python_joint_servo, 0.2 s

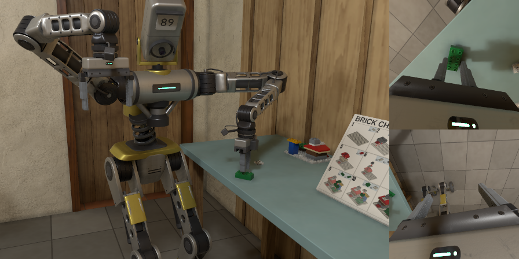R joints -13 129 31 103 -50 93 -151, 369 -321 343, 0 0 -100, 0 -100 0, 110. L joints 97 64 -119 133 -104 71 97, 304 231 43, 0 0 -100, -43 90 0, 30. Torso joints 348. Base. Camera 1286 -647 497, -81 53 -23, 55 84 1
right.servo_j([-0.231, 2.247, 0.533, 1.801, -0.879, 1.615, -2.632])
right.gripper.move(0.110)
left.servo_j([1.689, 1.112, -2.079, 2.325, -1.817, 1.242, 1.688])
left.gripper.move(0.030)
torso.move(0.348)
base.move(0.000, 0.000, 0.000)

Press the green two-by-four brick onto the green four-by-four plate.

left.servo_j([1.660, 1.103, -2.090, 2.310, -1.849, 1.220, 1.694])
